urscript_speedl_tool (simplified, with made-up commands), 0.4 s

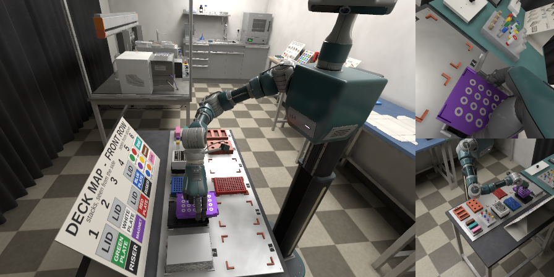R 1 546 430, 0 100 0, 11 0 -99, 87, tips 15 -4 124, 24 99 125, 6 96 125, -10 43 56, -22 42 51. Base. Camera 613, 3 55 84, 100 -5 0

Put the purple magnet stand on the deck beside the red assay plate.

speedl(in_tool([0.228, 0.001, -0.004, 0.01, 0.01, -0.02]), a=5)
rq_move(63)
set_thumb([0.000, 0.000, 0.000])
set_index([0.000, 0.000, 0.000])
set_middle([0.000, 0.000, 0.000])
set_ring([0.000, 0.000, 0.000])
set_little([0.000, 0.000, 0.000])
set_base([0.000, 0.000, 0.000])
